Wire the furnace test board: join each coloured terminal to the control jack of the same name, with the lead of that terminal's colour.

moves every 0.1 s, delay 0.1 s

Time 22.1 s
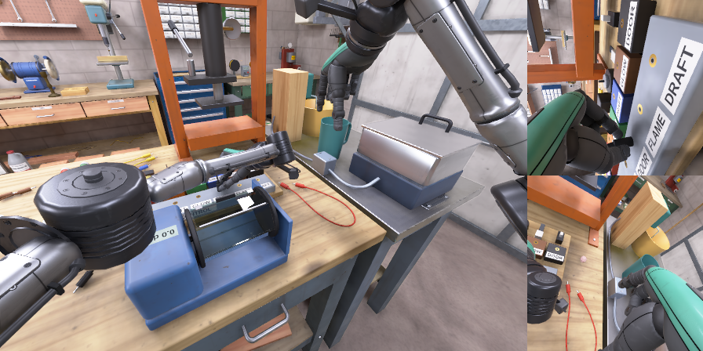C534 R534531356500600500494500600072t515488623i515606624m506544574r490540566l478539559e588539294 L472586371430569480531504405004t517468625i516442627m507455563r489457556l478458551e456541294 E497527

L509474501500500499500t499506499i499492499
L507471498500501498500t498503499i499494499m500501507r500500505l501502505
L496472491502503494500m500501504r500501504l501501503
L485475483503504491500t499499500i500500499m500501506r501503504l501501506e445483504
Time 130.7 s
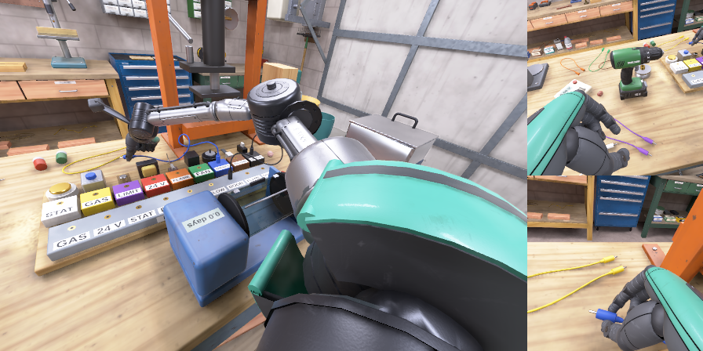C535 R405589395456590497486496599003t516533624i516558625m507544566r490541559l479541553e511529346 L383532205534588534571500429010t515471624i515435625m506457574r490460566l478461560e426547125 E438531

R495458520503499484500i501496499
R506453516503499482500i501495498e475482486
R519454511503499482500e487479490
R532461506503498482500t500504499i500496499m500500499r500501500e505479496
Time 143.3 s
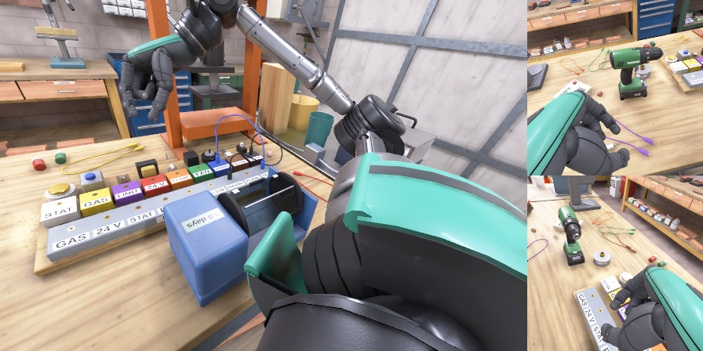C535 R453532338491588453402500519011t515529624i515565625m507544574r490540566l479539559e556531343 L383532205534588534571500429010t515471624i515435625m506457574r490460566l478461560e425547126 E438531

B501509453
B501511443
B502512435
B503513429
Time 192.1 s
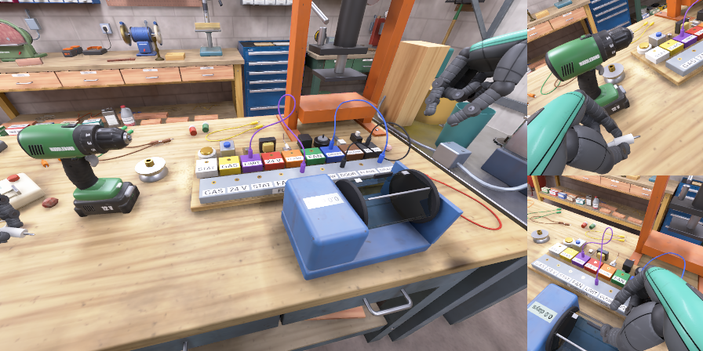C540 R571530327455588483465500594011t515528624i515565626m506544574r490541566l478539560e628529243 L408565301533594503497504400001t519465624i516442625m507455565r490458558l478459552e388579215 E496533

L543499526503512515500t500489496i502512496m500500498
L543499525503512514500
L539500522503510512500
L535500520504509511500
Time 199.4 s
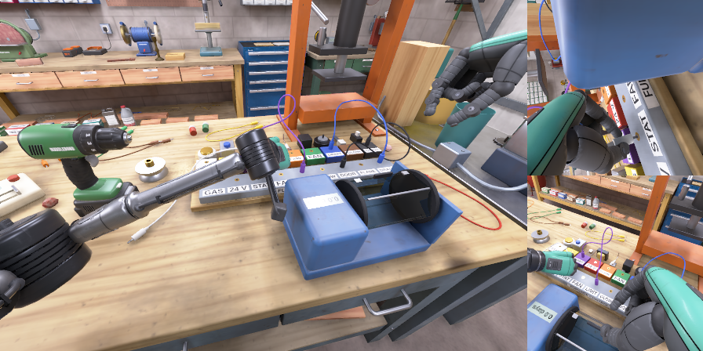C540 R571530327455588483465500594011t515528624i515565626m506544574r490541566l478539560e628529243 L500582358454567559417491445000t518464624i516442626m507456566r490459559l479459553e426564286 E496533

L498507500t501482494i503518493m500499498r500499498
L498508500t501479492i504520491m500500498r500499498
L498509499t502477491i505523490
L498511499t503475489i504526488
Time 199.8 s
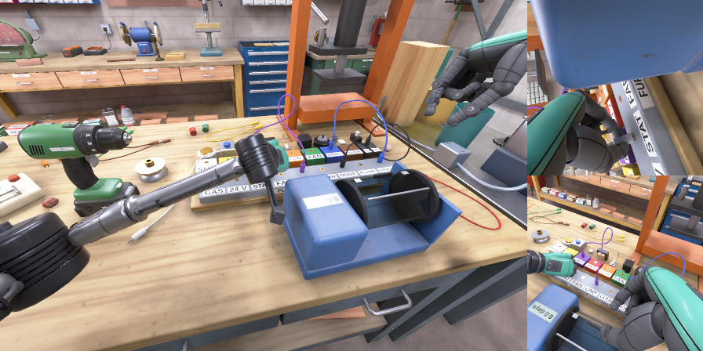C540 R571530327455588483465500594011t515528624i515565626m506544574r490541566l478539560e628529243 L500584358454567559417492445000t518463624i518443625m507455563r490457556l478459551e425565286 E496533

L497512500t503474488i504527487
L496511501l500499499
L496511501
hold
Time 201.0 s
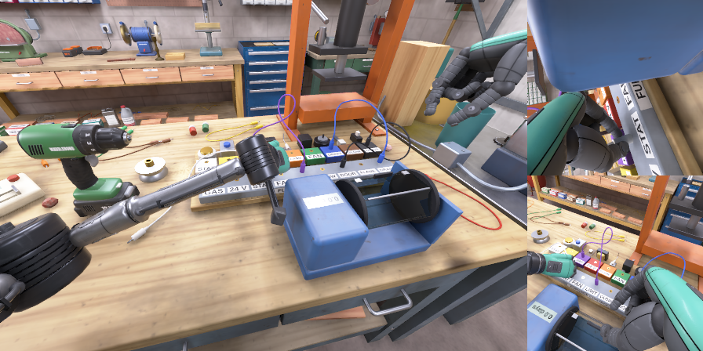C540 R571530327455588483465500594011t515528624i515565626m506544574r490541566l478539560e628529243 L500584358454567558417491445000t518463624i516443625m507455563r490457556l478458551e425565286 E496533

L500500501t499500500i500501500
Lt500501500i500499500
L500499500501500500500t499501500i499499500
L502491497504500499500t500501499i500498499
L504483493507500497500t499502499i499498499e495496500
L504476489508500496500t498506500i499494500m500501504r500502503l500502503
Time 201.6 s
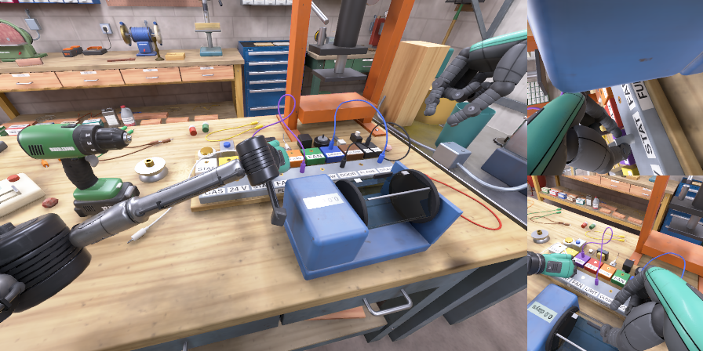C540 R571530327455588483465500594011t515528624i515565626m506544574r490541566l478539560e628529243 L501582357455565561417495445003t518466624i516440625m507455563r490457556l478458551e424564286 E496533

L502471487508499495500i499496500r500503504l500501503
L494464487506496490500t498503500i500497500m500502505r500502507l501502505
L484459489503494486500t498501500m499500506l501501504
L475461488500493484500r500500504l500500503
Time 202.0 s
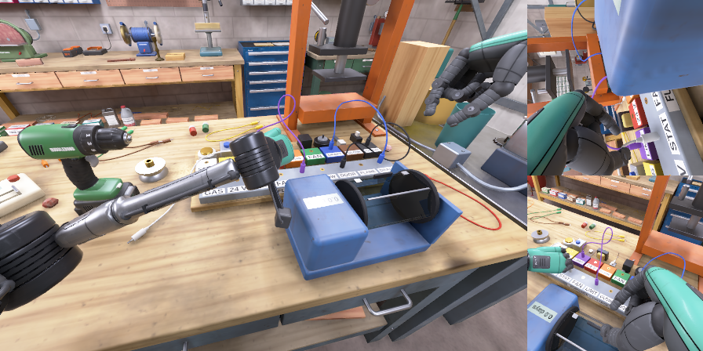C540 R571530327455588483465500594011t515528624i515565626m506544574r490541566l478539560e628529243 L500568352460564566419510442010t516471624i515435625m507457568r490460562l478460555e420563285 E496533

L469464486499493483500m499499504l500500502
L463469484497493483500r500500502l500500502
L457473483495494483500m500500502
L454477481492495484500e464497477
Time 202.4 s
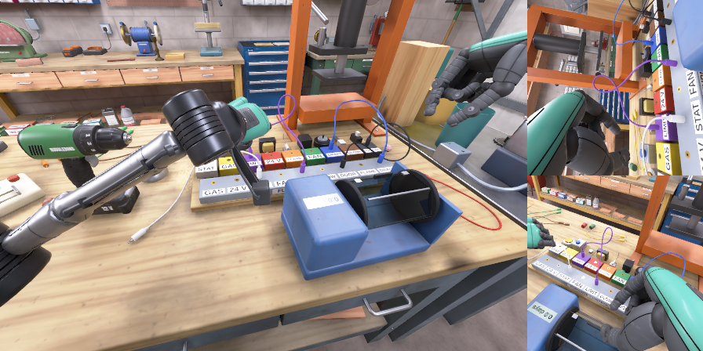C540 R571530327455588483465500594011t515528624i515565626m506544574r490541566l478539560e628529243 L488555347470573562429526435011t515472624i515435625m506456573r490460565l478460558e412563281 E496533

L452480480490495485500
L453483481489495486500l501501501
L456486483487496486500
L459486485486496487500
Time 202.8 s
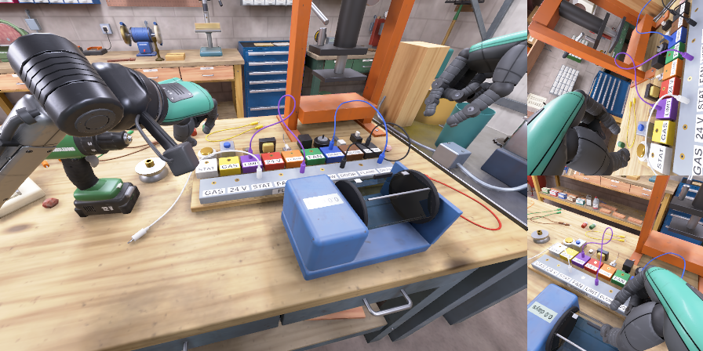C540 R571530327455588483465500594011t515528624i515565626m506544574r490541566l478539560e628529243 L466546338487587548443533425011t515472624i515435625m506457574r490460566l479461559e395562267 E496533

L461487486485496488500
L464488487485496489500
L466488487485496489500
L467489488485495488500
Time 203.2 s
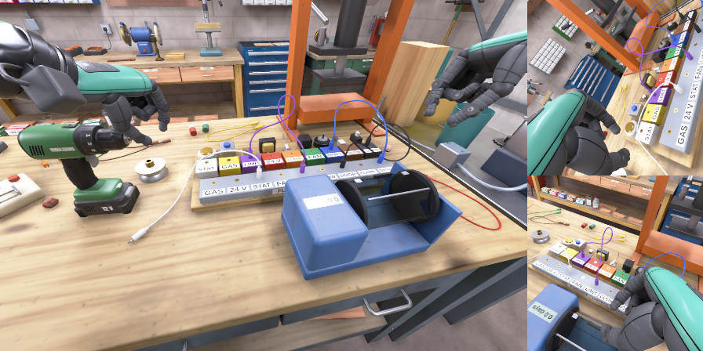C540 R571530327455588483465500594011t515528624i515565626m506544574r490541566l478539560e628529243 L452541331500595531452527417011t515472624i515435625m506457574r490460566l479461560e390560262 E496533

L469490489485495488500
L470491490485495489500
L471491491485496489500
L472491491486495488500e492493490
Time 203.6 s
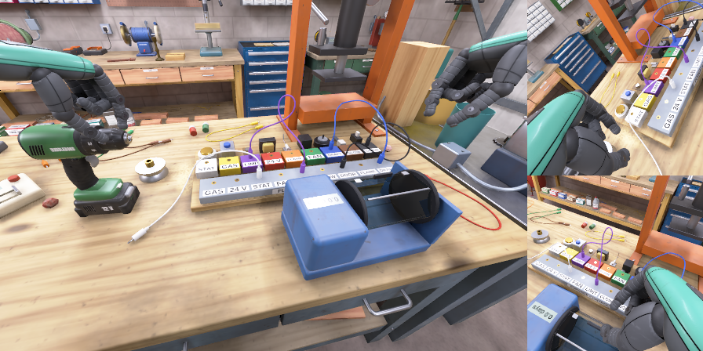C540 R571530327455588483465500594011t515528624i515565626m506544574r490541566l478539560e628529243 L439537326517598510462516409011t515472624i515435625m506457574r490460566l479461560e386557257 E496533

L472491490487495487500e488488484
L473492490488495488500e488489482
L474493490489495488500e489490482
L477493491492495490500e489490480
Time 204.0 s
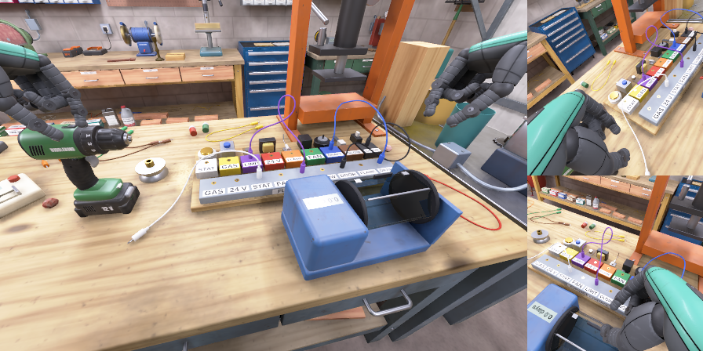C540 R571530327455588483465500594011t515528624i515565626m506544574r490541566l478539560e628529243 L428533321535593493470504405011t515472624i515435625m506457574r490460566l479461560e382554251 E496533

L482495493496496492500e491493481
L490496496499497496500e496497490
hold
L500500500
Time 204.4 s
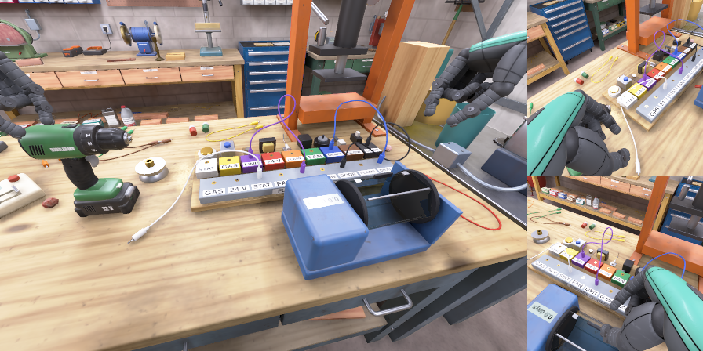C540 R571530327455588483465500594011t515528624i515565626m506544574r490541566l478539560e628529243 L420531318547588489477500403011t515472624i515435625m506457574r490460566l479461560e378551244 E496533

hold
hold
B499504504
B496511512
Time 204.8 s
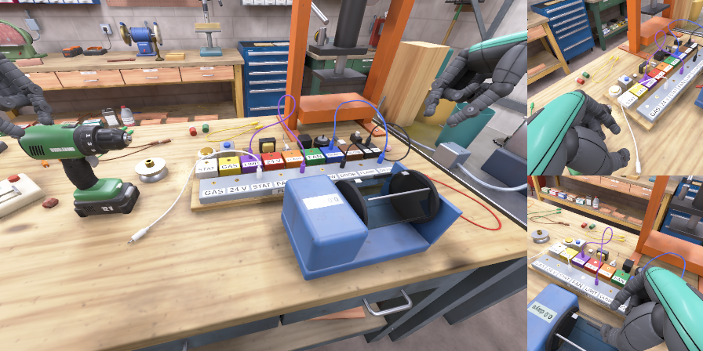C540 R570531327455588483465500594011t515528624i515565626m506544574r490541566l478539560e628529243 L420531317546588489477500403011t515472624i515435625m506457574r490460566l479461560e378551244 E496533

B493520521
B490528529
B487534537
B485539543
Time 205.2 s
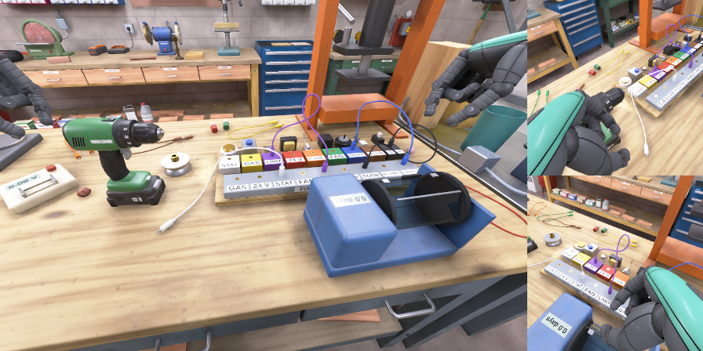C540 R571531327455588483465500594011t515528624i515565626m506544574r490541566l478539560e628529243 L420531317546588489477500403011t515472624i515435625m506457574r490460566l479461560e378551244 E496533

B483543546
B482546549
B482546551
B482546551
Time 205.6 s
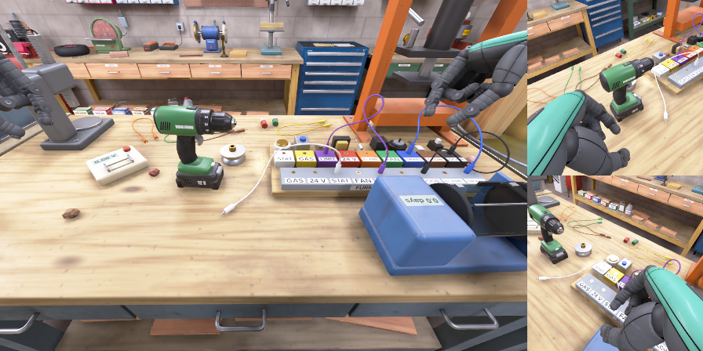C540 R571530327455588483465500594011t515528624i515565626m506544574r490541566l478539560e628529243 L420531318546588489477500403011t515472624i515435625m506457574r490460566l479461560e378551244 E496533

B482545548
B484542545
B486537540
B488531534
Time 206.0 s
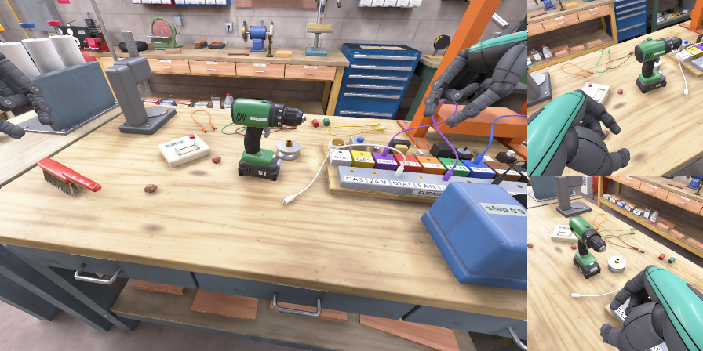C540 R571530327455588483465500594011t515528624i515565626m506544574r490541566l478539560e631529242 L420531318547588489477500403011t515472624i515435625m506457574r490460566l479461560e381551247 E496533

B491524526
B494516518
B497508509
hold
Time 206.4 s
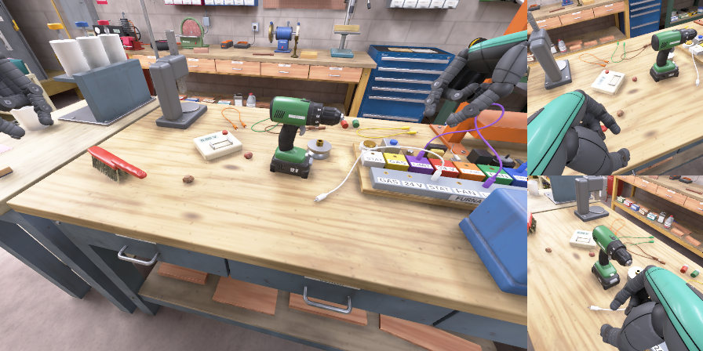C540 R571530327455588483465500594011t515528624i515565626m506544574r490541566l478539560e629529244 L420531318547588489477500403011t515472624i515435625m506457574r490460566l479461560e379551245 E496533

hold
hold
hold
hold
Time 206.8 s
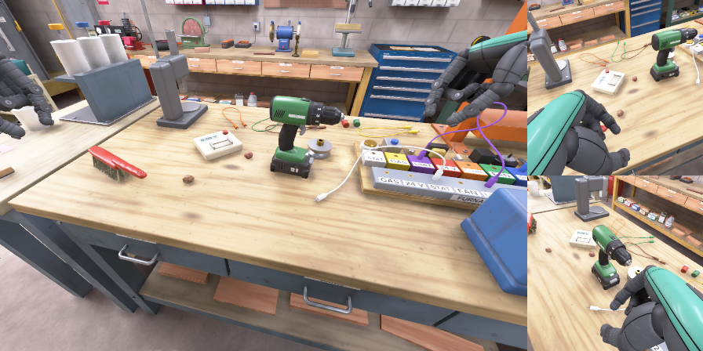C540 R571531327455588483465500594011t515528624i515565626m506544574r490541566l478539560e628529243 L420531318546588489477500403011t515472624i515435625m506457574r490460566l479461560e378551244 E496533

hold
hold
hold
E497499
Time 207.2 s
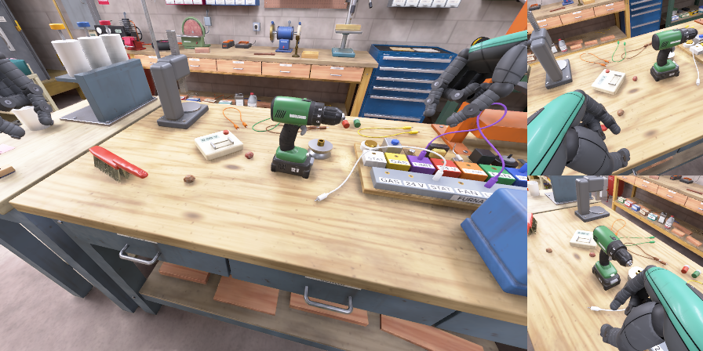C540 R571530327455588483465500594011t515528624i515565626m506544574r490541566l478539560e628529243 L420531318546588489477500403011t515472624i515435625m506457574r490460566l479461560e378551244 E496533

E479497
E449494
E416491
E394489
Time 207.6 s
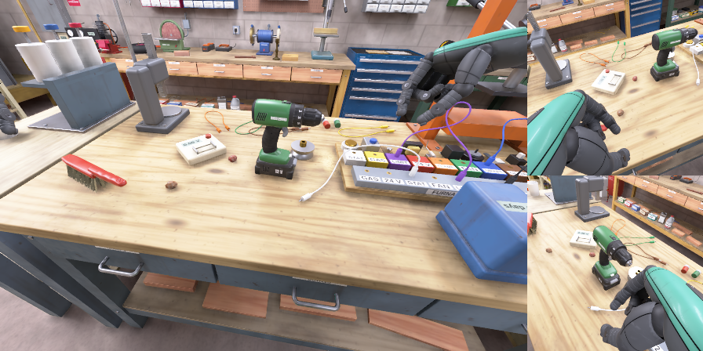C538 R553531337459588476449500586011t515528624i515565626m506544574r490541566l478539560e624529264 L406531302548588497493500400011t515472624i515435625m506457574r490460566l479461560e377551223 E486531

E391488
E407490
E440494
hold
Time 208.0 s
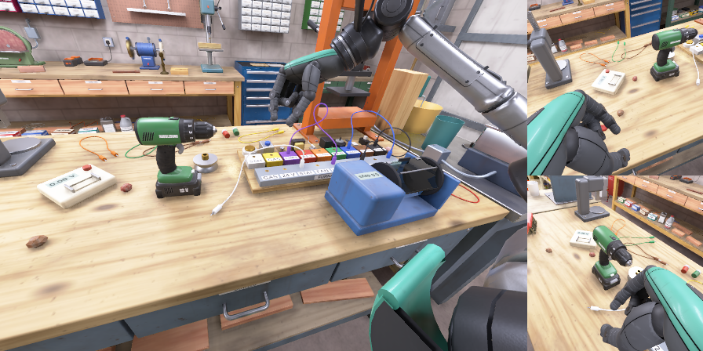C534 R505532348472588461419500559011t515528624i515565626m506544574r490541566l478539560e599531310 L384533258545588516534500406011t515472624i515435625m506457574r490460566l479461560e389553173 E463529

hold
hold
hold
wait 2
R494508503499499501500
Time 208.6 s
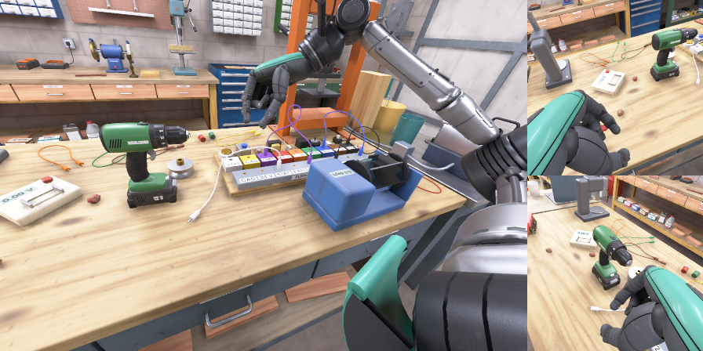C534 R500532348473588460417500555011t515528624i515565626m506544574r490541566l478539560e596531314 L383533253544588518538500407011t515472624i515435625m506457574r490460566l479461560e391553169 E460529

R486518507498498502500
R478529511496497502500
R473535514495496503500
R471539516495496503500
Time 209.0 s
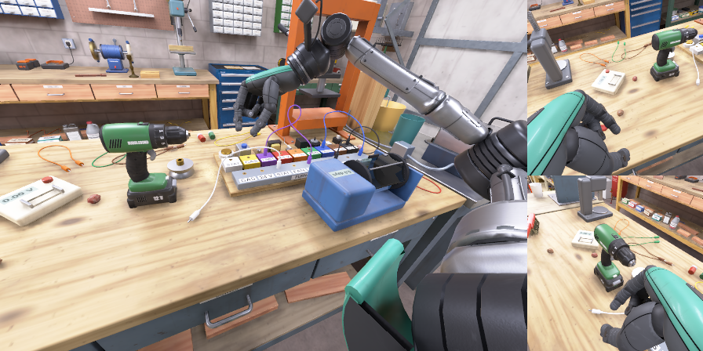C534 R493541351473585455415501552011t515528624i515565626m506544574r490541566l478539560e591530317 L383533253544588518538500407011t515472624i515435625m506457574r490460566l479461560e391553169 E460529

R471541516495496503500
R471542515495496503500
R471542514495496504500
R473544514495496503500e471502516
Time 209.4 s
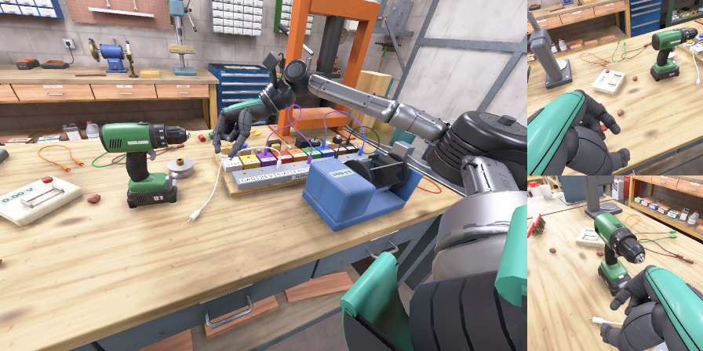C534 R480559357473580446411501546011t515528624i515565626m506544574r490541566l478539560e581529324 L383533253544588518538500407011t515472624i515435625m506457574r490460566l479461560e391553169 E460529

R476546513495495503500e467504516
R481545511496496503500e472515513
R486544508496497503500e477525510
R490536505496497502500e480524507
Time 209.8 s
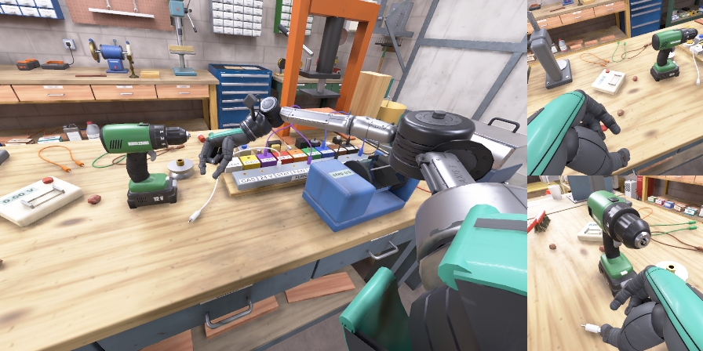C534 R471578362474574439408500540011t515528624i515565626m506544574r490541566l478539560e568535330 L383533253544588518538500407011t515472624i515435625m506457574r490460566l479461560e392553169 E460529

R494525503497498501500e486518504
R497513501499499501500
hold
hold
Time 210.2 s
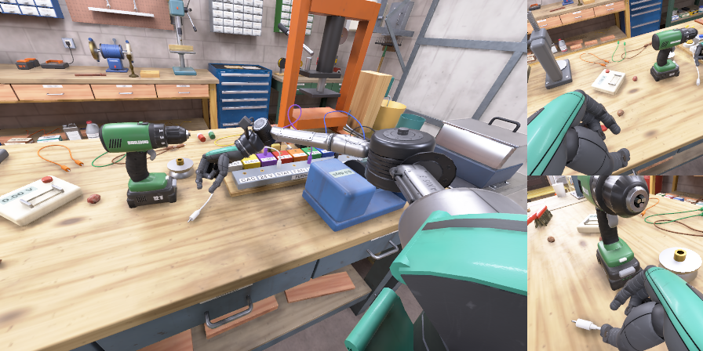C534 R468587363474571435407500537011t515528624i515565626m506544574r490541566l478539560e564540331 L383533253544588518538500407011t515472624i515435625m506457574r490460566l479461560e392553169 E460529

hold
R497505490e505506498
R493512479501500501500
R491518473501500502500
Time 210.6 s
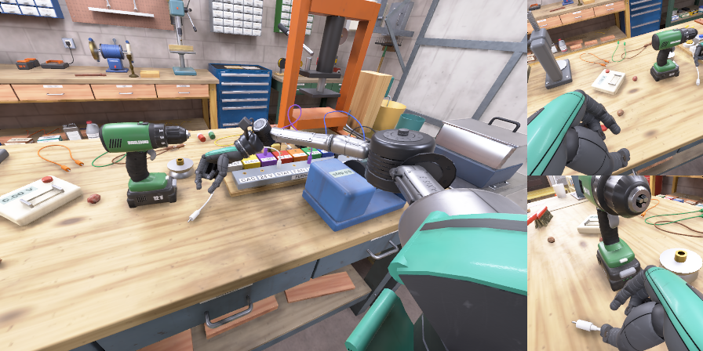C534 R467588362474572435407500537011t515528624i515565626m506544574r490541566l478539560e565541331 L383533253544588518538500407011t515472624i515435625m506457574r490460566l479461560e392553169 E460529

R491519474501501503500
R494518482
R497515491
R499512497
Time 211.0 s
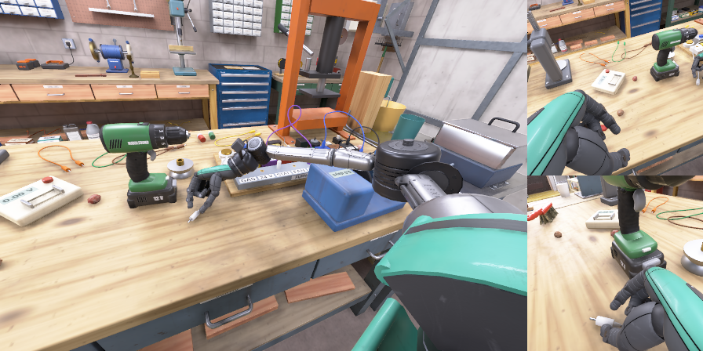C534 R464597352471572437408496538011t515528624i515565626m506544574r490541566l478539560e568545330 L383533253544588518538500407011t515472624i515435625m506457574r490460566l479461560e391553169 E460529

R500508499
R500504500
hold
Rt498501500
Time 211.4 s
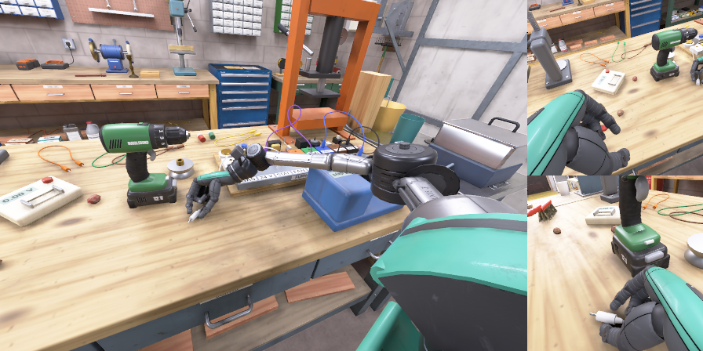C534 R463600351471572436408496538011t516528624i515565626m506544574r490541566l478539560e568546330 L383533253544588518538500407011t515472624i515435625m506457574r490460566l479461560e391553169 E460529

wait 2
R500504500
R500505500t498503500i501496500
Rt498505500i501494500
hold
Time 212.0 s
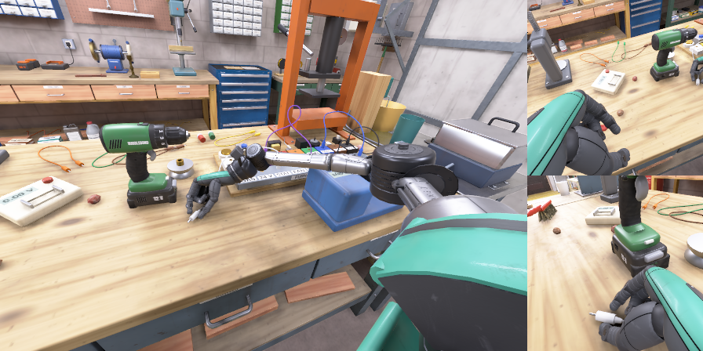C534 R463600352471571436407496538009t518529625i516563626m506544574r490541566l478539560e568546330 L383533253544588518538500407011t515472624i515435625m506457574r490460566l479461560e391553169 E460529

R500504499t497506500i500494500
Rt497506500i500494500
Rt497506500i501493500
Rt497504498i500495498
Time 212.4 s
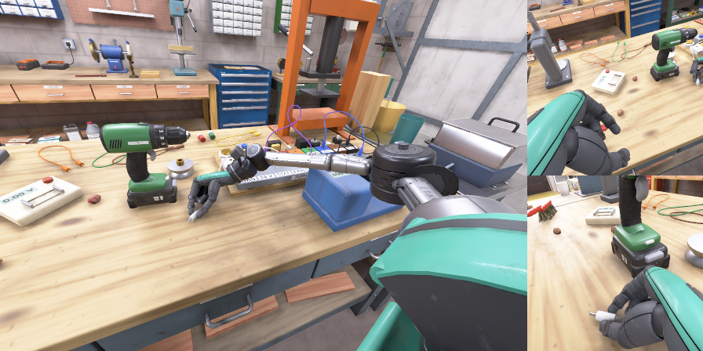C534 R463600351471571436408496538003t518533626i516558627m506544574r490541566l478539560e568546330 L383533253544588518538500407011t515472624i515435625m506457574r490460566l479461560e391553169 E460529

Rt497509497i501492497m500500498r500500499l501500499
Rt498513495i502488494m500500497r500500497l501500497
Ri502487495m500500497
R501503500m500500497r500500497l501500497
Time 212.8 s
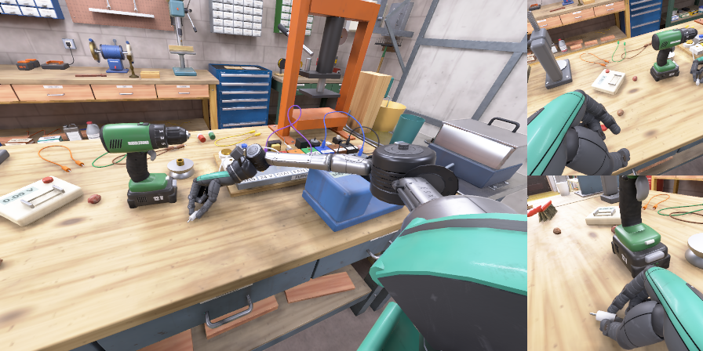C534 R463600351471571436408496538001t518534625i516557626m506544572r490541564l479539558e568546330 L383533253544588518538500407011t515472624i515435625m506457574r490460566l479461560e391553169 E460529

R501498500m500500497r500500497l501501497
R501492500m500500497
R500486500t499510497i502489496m500500497r500500497l500500498
R500484499t500507498i501493498m500500497l500500498
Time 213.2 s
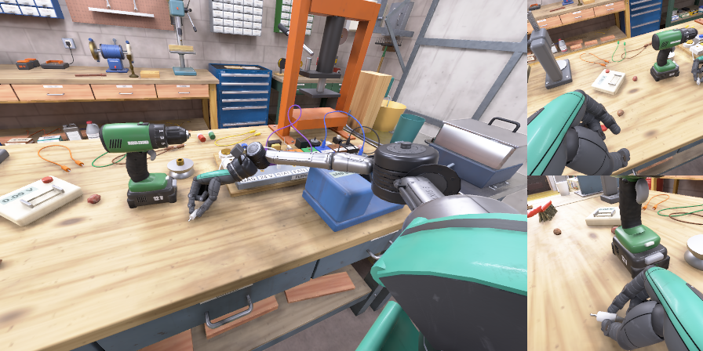C534 R464597351471572436408496538001t516534624i516557626m506544568r490541560l479540554e569545329 L383533253544588518538500407011t515472624i515435625m506457574r490460566l479461560e392553169 E460529

R500484500t501506498i501494498m500500497r500501498l500501499
R501487500
R500492500m500500499r500501500
Rm500500501
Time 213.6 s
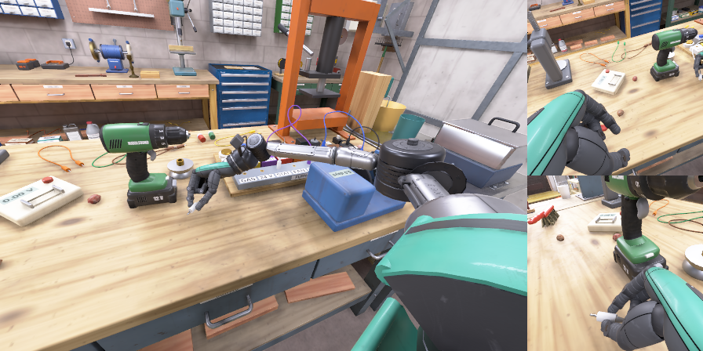C534 R464592351471572436407497538002t517534624i516557626m506544565r490541559l479540553e570544329 L383533253544588518538500407011t515472624i515435625m506457574r490460566l479461560e391553169 E460529

R500499500
hold
R500498500
R500489501504500499500
R501477502508501497500e506484499
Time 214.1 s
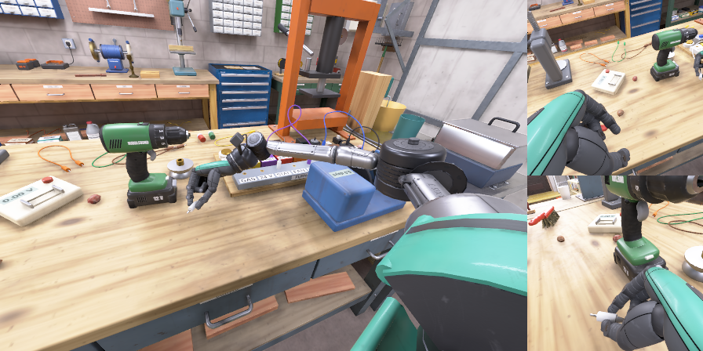C534 R464590351472573438407496538002t517534624i516557626m506544566r490542559l479541553e570543329 L383533253544588518538500407011t515472624i515435625m506457574r490460566l479461560e391553169 E460529

R501464503513503495500
R501456504516503493500t501507498l500500501
R501452504517503492500t501508498i501492498
R501453505517504492500t501509498i501491497m500500499r500501499l500500499
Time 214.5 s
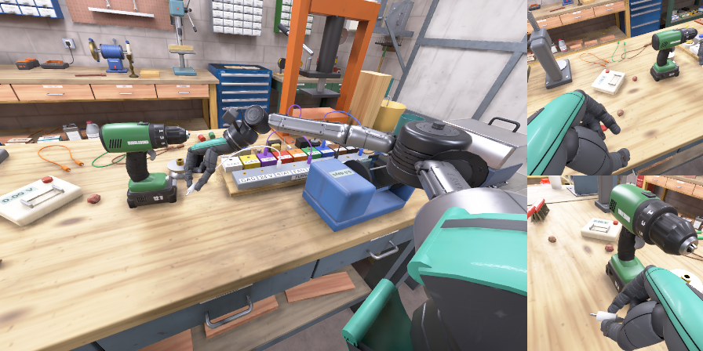C534 R464575353476585454409496540002t517534624i516557626m506544566r490542559l478541554e573536328 L383533253544588518538500407011t515472624i515435625m506457574r490460566l479461560e391553169 E460529

R502456509517504492500t502510497i502490496m500500498r500501498l500501498
R503461512517503492500t502511497i502489496m500500497e496479499 Le500500500
R504468517517503492500t501513496i502488496m500501498r499501498
R505474522518503492500t500511497i501490497m500501498l500500499
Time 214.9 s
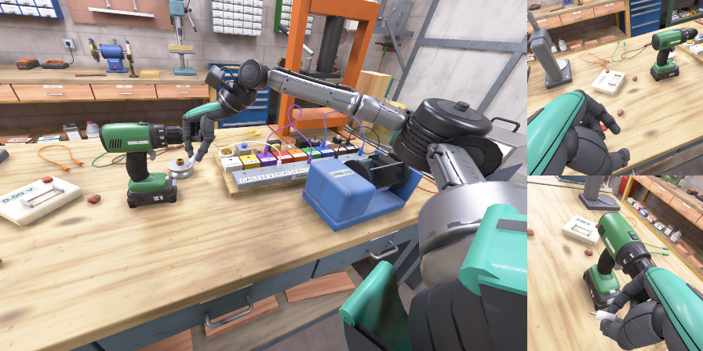C534 R466556360486597482411496545002t518534625i516557625m507545564r490543557l478542552e572525328 L383533253544588518538500407011t515472624i515435625m506457574r490460566l479461560e391553169 E460529

R507481527517504491500t500507498i501493498m500500499
R508486532517504491500t500508498i501492498m500499500l501500500
R509493537517503491500t501509497i502491497
R510498540517503491500t501511497i502489496
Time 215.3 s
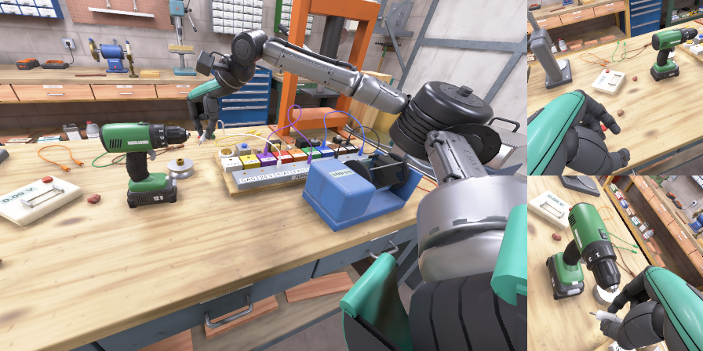C534 R470550375499600508413495549002t518534625i516557626m507544563r489543556l478542551e568521328 L383533253544588518538500407011t515472624i515435625m506457574r490460566l479461560e392553169 E460529

R510500542517504490500t501512497i502488496m500501500e490492501
R510500543517504490500t501513496
R510502541517504491500
R509507537516504491500t501512496m500500499
